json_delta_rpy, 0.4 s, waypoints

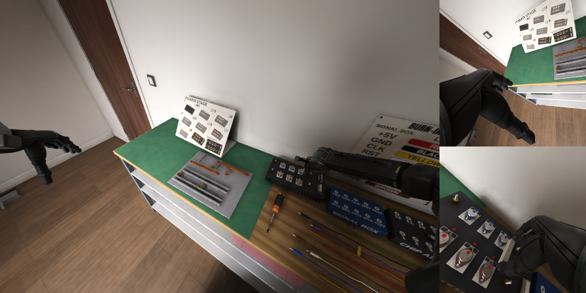R 547 -486 104, 0 2 -100, 78 -62 -1, 28, tips 13 12 104, 13 68 105, 5 38 52, -9 35 47, -18 35 43. L 425 331 404, 0 0 -100, -100 0 0, 81, tips 13 10 103, 18 -89 104, 3 -90 105, -11 -90 102, -24 -88 86. Base. Camera 137 -11 664, 75 -10 -65, -13 -99 0

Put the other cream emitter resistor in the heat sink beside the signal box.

{"right": {"position": {"x": -18.8, "y": -91.5, "z": -13.8}, "rotation": {"roll": -0.1, "pitch": -0.4, "yaw": 0.4}, "grip": 0.16, "thumb": {"thumb_x": 0.8, "thumb_y": 12.4, "thumb_z": -1.9}, "index": {"index_x": 0.8, "index_y": -11.3, "index_z": -1.1}, "middle": {"middle_x": 0.0, "middle_y": 0.0, "middle_z": -0.1}, "ring": {"ring_x": -0.2, "ring_y": 0.2, "ring_z": -0.3}, "little": {"little_x": 0.5, "little_y": -0.4, "little_z": 0.0}}, "left": {"position": {"x": 0.0, "y": -0.1, "z": -0.1}}}
